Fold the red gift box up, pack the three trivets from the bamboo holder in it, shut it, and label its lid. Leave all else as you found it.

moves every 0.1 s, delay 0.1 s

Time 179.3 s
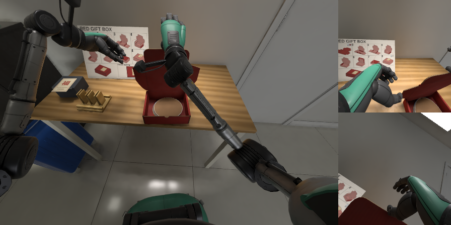C551 R496540373490541590496409541047t515523623i521586625m504585625r488586621l472588609e561589279 L451559372567574506509499400037t515479625i521428625m504427625r487427622l473425609e408567274

R501531491496501499500t500472501
R501536496495501499500t500463501e507509487
R500541504495501499500t500454500
R503538508t500455497
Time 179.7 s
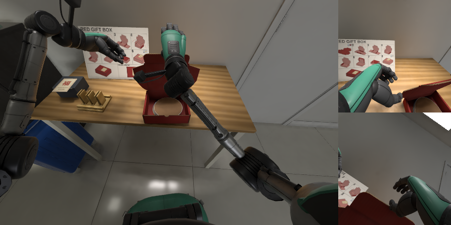C551 R496550368491546588495411546054t516516625i521586625m504585625r488586621l472588609e564593273 L452558372567574506509500400037t515479625i521428625m504427625r487427622l473425609e408568274

R516519491499500500500t500473495
R530508473498499501500t499491498i500496500m500497500r500497500l500497500
R539498470493498505500t499517503i500491500m500492500r500491500l500491500e539500478
R541500480488497508500t499522503i500488500m500488500r500488500l500488500e539494485
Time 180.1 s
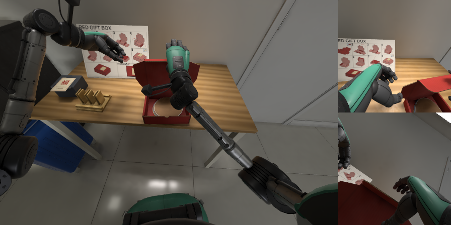C551 R504556361489549587496413549081t516487621i521584625m504584625r488584621l472586609e575595264 L452558372567574506509499400037t515479625i521428625m504427625r487427622l473425609e408567273

R540501491484496509500t500518502i500495500m500495500r500495500l500496500
R538502495483496509500t500513500i500496500m500495500r500495500l500496500
R537501495483496510500t500512500i500497500m499500500
R537501495484496510500t500512500
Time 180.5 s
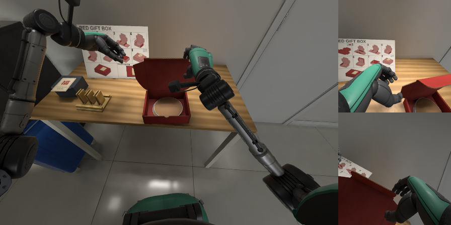C551 R520558356478564573503425567048t515511624i521575625m504575625r488575621l472577609e589590260 L452559372567574506509499400037t515479625i521428625m504427625r487427622l473425609e408567273

R538501495484496510500i500495500m500496500e534481490
R537501496484496509500t500501500i500500501m500498500e532479490
R532501499484496509500t500502500i500499500e526480494
R527501504484496510500i500502500e519482500 L501501500
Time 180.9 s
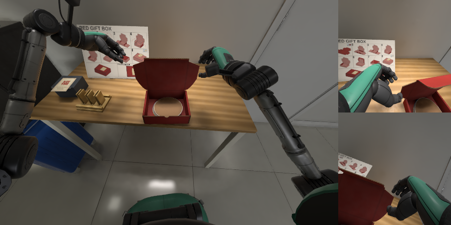C551 R532559355466574558507441580036t515520624i521571625m504572625r488573621l472575609e599585257 L451558372567574506509499400037t515479625i521428625m504427625r487427622l473425609e408567273

R518501511483496510500 L502502500
R512501518483496510500 L503502501
R505501523484496510500 L503503501
R502501526484496510500 L503503501
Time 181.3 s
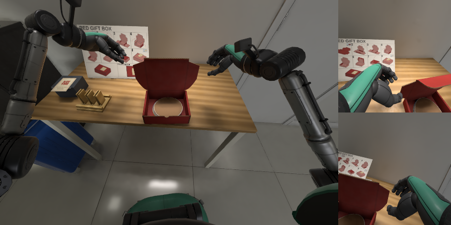C551 R541560359451580534509465593036t515521624i521573625m504573625r488573621l472575609e603577263 L452559372567574506509499400037t515479625i521428625m504427625r487427622l473425609e408568273

R500501527484496510500 L503503500
R500501527484496509500 L504503500500499500500
R500502526484496509500 L504504500
R500501524486496509500 L503503501
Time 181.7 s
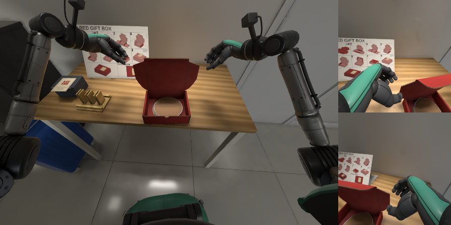C551 R540561369439578512506489599036t515521624i521573625m504573625r488573621l472575609e597573276 L454560372567574506510499401037t515479625i521428625m504427625r487427622l473425609e409569273

R500501516491498506500 L502502501
R500500506 L501500500
hold
hold
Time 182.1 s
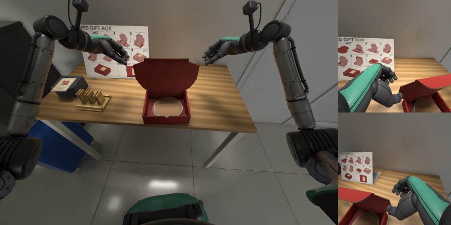C551 R540561374433574502503501600036t515521624i521573625m504573625r488573621l472575609e594571280 L455561372567574506510499401037t515479625i521428625m504427625r487427622l473425609e409569273

R492508501t500502500i500497500m500497500r500498500l500497500 L507508501t500496500i500503500m500503500r500503500l500502500
R485516502t500507500i500492500m500492500r500493500l500492500 L515517503t500491500i500508500m500508500r500508500l500507500
R481521503499500500500t500511500i500488500m500488500r500488500l500488500 L519522503499501500500t500487500i500512500m500512500r500512500l500511500
R483519502499501500500t500508500i500495500m500495500r500492500l500493500 L517520503t500495499i500502500m500501500r500506500l500507500
